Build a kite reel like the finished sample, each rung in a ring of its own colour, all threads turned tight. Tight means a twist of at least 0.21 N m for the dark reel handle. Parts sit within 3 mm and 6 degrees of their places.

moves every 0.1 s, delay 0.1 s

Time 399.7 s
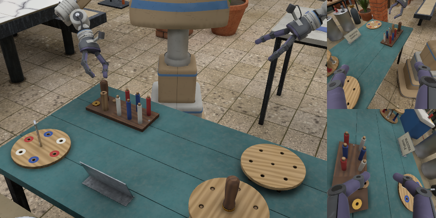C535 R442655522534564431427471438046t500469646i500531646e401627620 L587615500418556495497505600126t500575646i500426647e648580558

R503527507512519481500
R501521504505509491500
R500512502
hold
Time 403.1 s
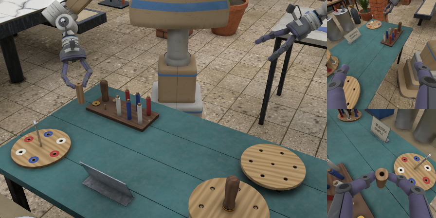C535 R423650501522566428404501472019t500482645i500518645e395622600 L587616500418556495497505600126t500575646i500426647e648580558

R468485464500507500500
R468487463500507501500
R469489463500508501500
R469490464499508500500
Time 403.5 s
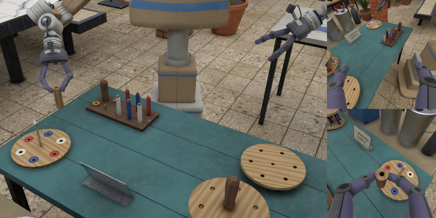C535 R409645484514566426402501482019t500482645i500518645e394616586 L587616500418556495497505600126t500575646i500426647e648580558

R470490465499507500500
R471492467500507501500
R479499476500506501500
R488505486499504501500
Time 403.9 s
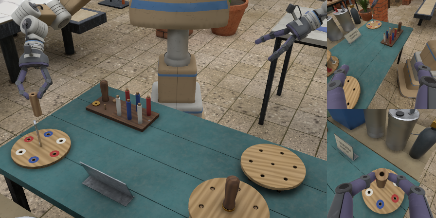C535 R397643470507566425400501492019t500482645i500518645e396612575 L587616500418556495497505600126t500575646i500426647e648580558

R495505495
hold
hold
R501499501
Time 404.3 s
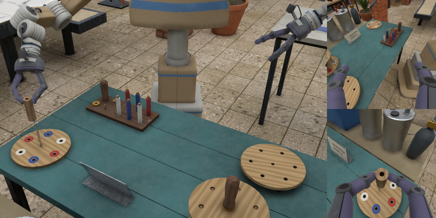C535 R395644468505566425400500493019t500482645i500518645e397612574 L587615500418556495497505600126t500575646i500426647e648580558

hold
R502500503
R504500504
R503501503
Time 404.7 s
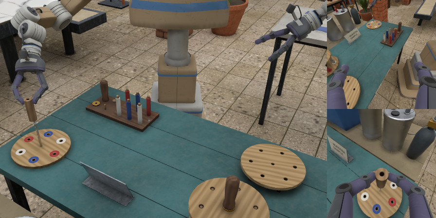C535 R396645469505566425400500493019t500482645i500518645e397613574 L587615500418556495497505600126t500575646i500426647e648580558

R501503502
R500504501
R500504501
R500505502
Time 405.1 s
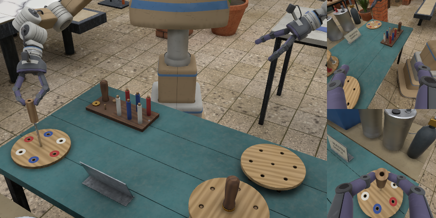C535 R396647469505566425400500493019t500482645i500518645e397614575 L587615500418556495497505600126t500575646i500426647e648580558

R500504502
hold
R501499501
hold
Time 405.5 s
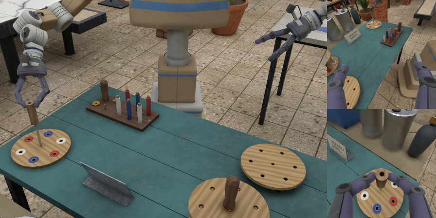C535 R396649469505566425400500493019t500482645i500518645e398614575 L587615500418556495497505600126t500575646i500426647e648580558

hold
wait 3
R501498502
hold
hold
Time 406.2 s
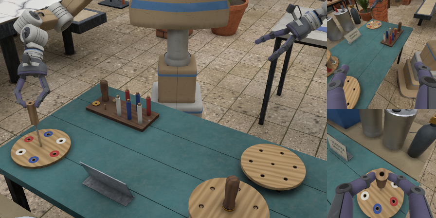C535 R396648469505566425400500493019t500482645i500518645e398614575 L587615500418556495497505600126t500575646i500426647e648580558

R500500501
R500511501
R501523502500500499500
R501533502
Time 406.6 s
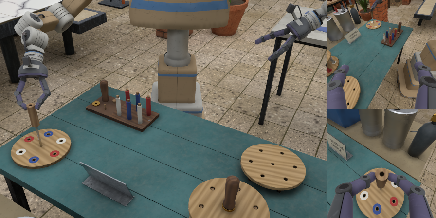C535 R396654469505566425400500493019t500482645i500518645e399616576 L587615500418556495497505600126t500575646i500426647e648580558

R501537502
R501537502
R501531501
R501524501
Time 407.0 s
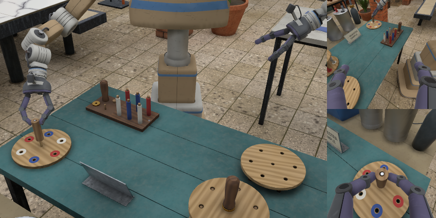C535 R397670469506566425400501493019t500483645i500518645e402621577 L587615500418556495497505600126t500575646i500426647e648580558

R500515502
R500508502
hold
hold
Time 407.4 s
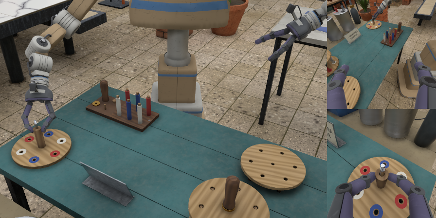C535 R397674469505566425400501493019t500482645i500518645e404622577 L587615500418556495497505600126t500575646i500426647e648580558

hold
Rt500517493i500476490
Rt500506498i500491497
Rt500499500i500501500
Rt500497500i500503500
Rt500495500i500504500
hold
Rt500497500
